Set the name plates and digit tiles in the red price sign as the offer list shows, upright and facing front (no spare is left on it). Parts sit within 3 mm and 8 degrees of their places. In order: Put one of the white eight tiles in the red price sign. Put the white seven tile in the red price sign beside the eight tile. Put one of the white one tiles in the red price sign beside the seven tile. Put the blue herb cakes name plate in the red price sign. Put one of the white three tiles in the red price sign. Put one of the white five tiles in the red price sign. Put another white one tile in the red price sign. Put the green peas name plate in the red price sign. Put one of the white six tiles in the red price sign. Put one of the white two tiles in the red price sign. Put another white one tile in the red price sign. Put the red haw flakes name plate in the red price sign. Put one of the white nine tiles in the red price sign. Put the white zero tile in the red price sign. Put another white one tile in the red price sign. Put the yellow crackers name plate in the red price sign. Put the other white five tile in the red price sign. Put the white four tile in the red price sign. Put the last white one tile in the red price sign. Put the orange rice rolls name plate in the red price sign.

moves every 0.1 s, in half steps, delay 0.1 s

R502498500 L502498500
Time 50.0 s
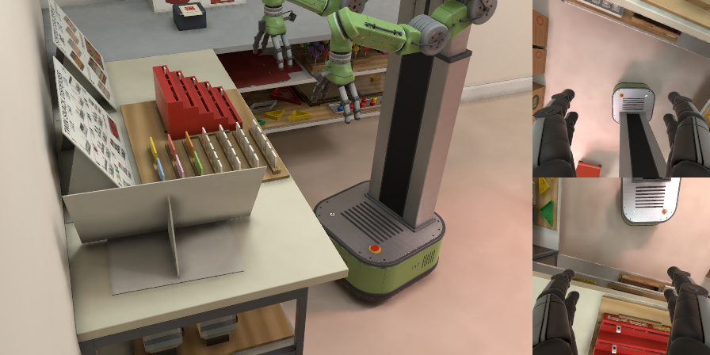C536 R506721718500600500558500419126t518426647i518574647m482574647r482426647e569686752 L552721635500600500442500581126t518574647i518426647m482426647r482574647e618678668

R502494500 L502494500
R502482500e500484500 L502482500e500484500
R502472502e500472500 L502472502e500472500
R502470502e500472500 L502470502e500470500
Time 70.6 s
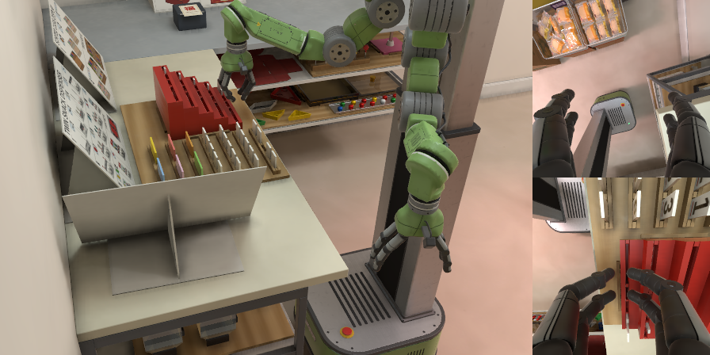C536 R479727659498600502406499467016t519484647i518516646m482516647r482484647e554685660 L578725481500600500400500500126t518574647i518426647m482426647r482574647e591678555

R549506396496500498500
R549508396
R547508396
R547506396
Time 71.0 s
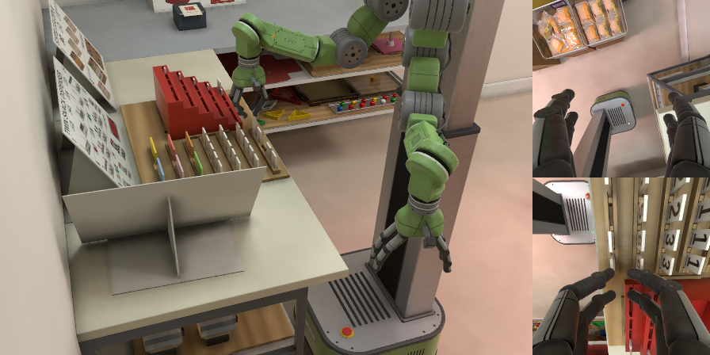C536 R489728638499600502406500467016t519484647i518516646m482516647r482484647e560686660 L579725481500600500400500500126t518574647i518426647m482426647r482574647e591678555

R549506394
R549506396
R549506396
R544510402
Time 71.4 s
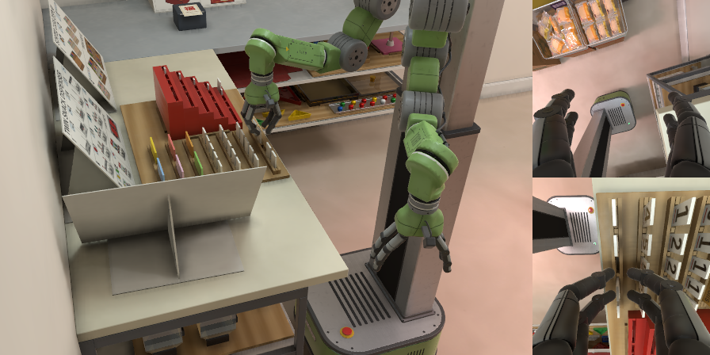C536 R497729619499600502406500467016t519484647i518516646m482516647r482484647e559689659 L578725481500600500400500500126t518574647i518426647m482426647r482574647e591678555

R539514413496500498500
R531522435e490510481
R520530462e497508492
R510532483
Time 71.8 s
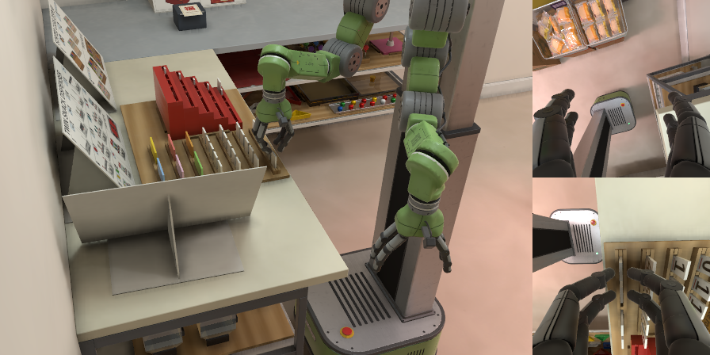C536 R506732600500600501406500467016t519484647i518516646m482516647r482484647e555691654 L578725481500600500400500500126t518574647i518426647m482426647r482574647e591678555

R502524496
R500514500
hold
hold
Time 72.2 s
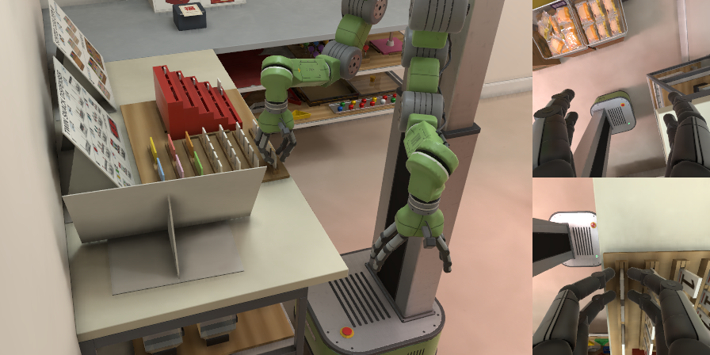C536 R508738596500600501406500467016t519484647i518516646m482516647r482484647e555692654 L578725481500600500400500500126t518574647i518426647m482426647r482574647e591678555

R502500502
hold
Rt500505500i500496500m500495500r500506500
hold
Rt500505500i500495500m500495500
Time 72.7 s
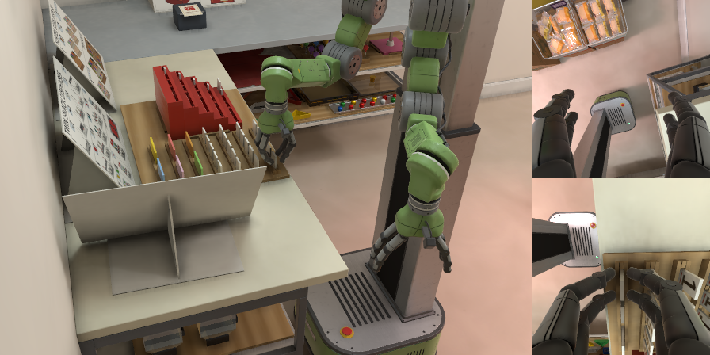C536 R508738596500600500406500467012t519486647i518515646m482514647r482486647e555692654 L579725481500600500400500500126t518574647i518426647m482426647r482574647e591678555

Rt500506500i500495500m500495500r500506500
Rt500505500i500495500m500495500r500506500
Rt500505500i500495500m500495500r500506500
Rt500504500i500495500m500499499r500501499
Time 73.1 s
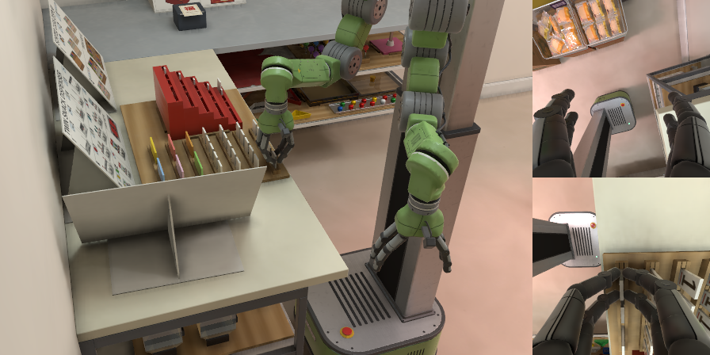C536 R508738596500600500406500467000t519493647i518509647m482510647r482491648e555692654 L578725481500600500400500500126t518574647i518426647m482426647r482574647e591678555

Rt500502499i500498499m500495498r500505498e500508500
Rt500506497i500492496m500489495r500511495
R500496502t500507496i500489495m500486494r500515494
R500486502i500490495
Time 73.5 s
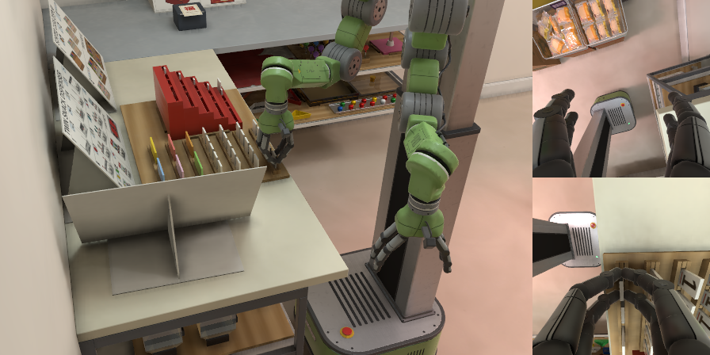C536 R508738596500600500405500467000t519495646i518506646m482509647r482492647e555693654 L579725481500600500400500500126t518574647i518426647m482426647r482574647e591679555

R502474502
R502458502r500513494
R502448502
R500440502t499507496i500489495m500486494r500514493
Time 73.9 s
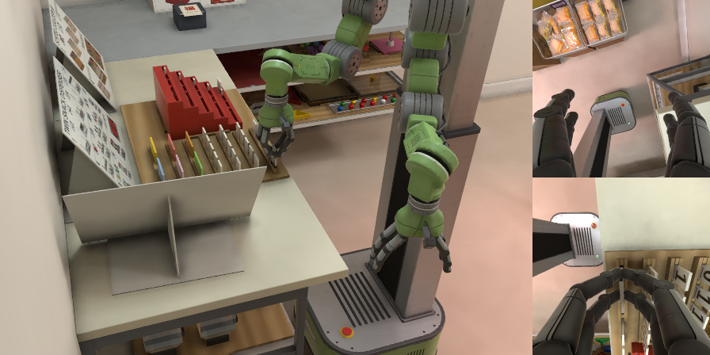C536 R508732596500600500406500467000t519495646i518507646m482509647r482493647e555692653 L578725481500600500400500500126t518574647i518426647m482426647r482574647e591678555

R497442512t499508496i500488494m500484493r500516492
R489448529t500510495i500486493m500482492r500517491
R479462552t500510495m500482491r500518491e508464519 Le500502500
R466478575e516472526 Le500504500
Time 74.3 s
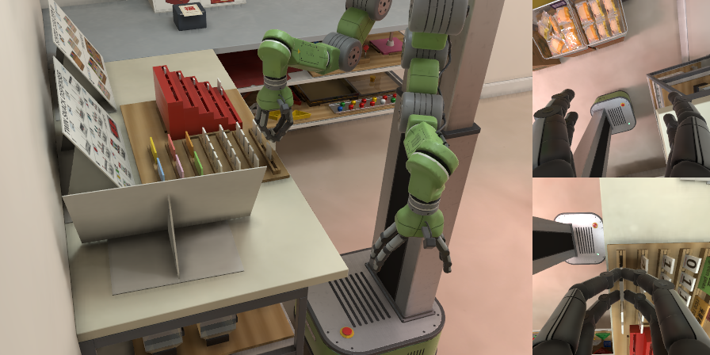C536 R506721599500600500406500467000t519495646i518506646m482509647r482493647e554685653 L578725480500600500400500500126t518574647i518426647m482426647r482574647e591678555

R461492591
R456500600
R453504604
R453506604
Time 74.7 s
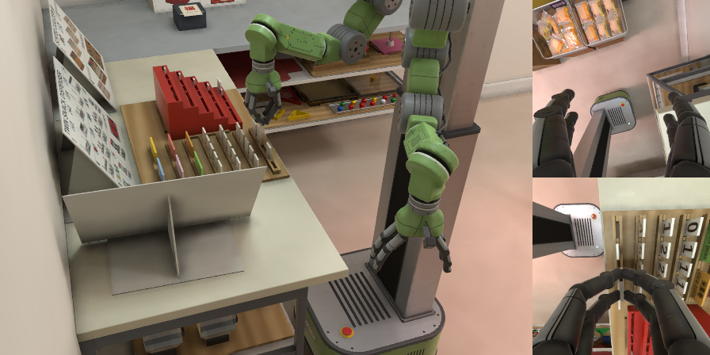C536 R497719618500600499406500467000t519495646i518506646m482509647r482493647e558682658 L579725481500600500400500500126t518574647i518426647m482426647r482574647e591679555

R456506602
R454506602
R454506602
R453506604
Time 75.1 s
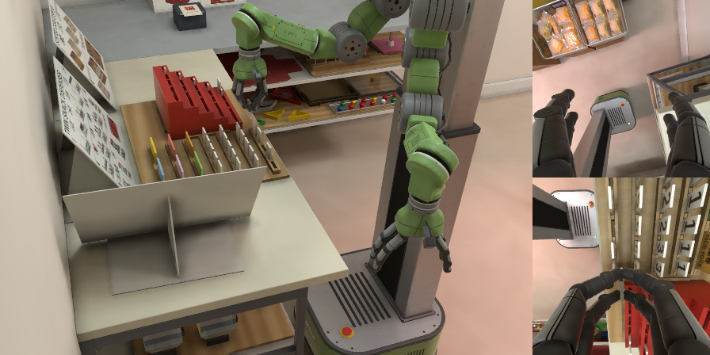C536 R488720639501600499406500467000t519495646i518506646m482509647r482493647e558681660 L579725481500600500400500500126t518574647i518426647m482426647r482574647e591679555

R453506604
R453506604
R453506604
R453506604
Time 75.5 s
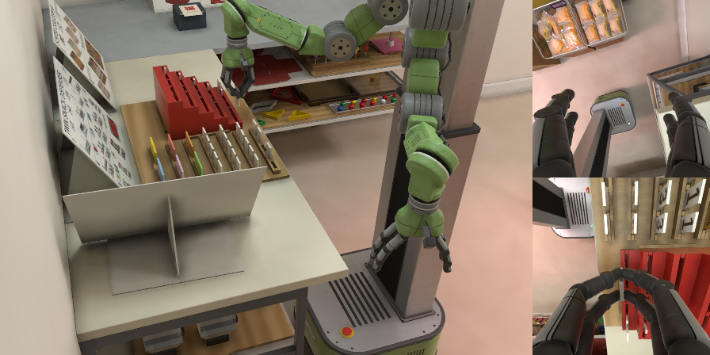C536 R479721660501600499406500467000t519495646i518506646m482509647r482493647e553681660 L578725481500600500400500500126t518574647i518426647m482426647r482574647e591679555

R456508600
R458510594
R464514579e462496520 Le500502500
R474522554
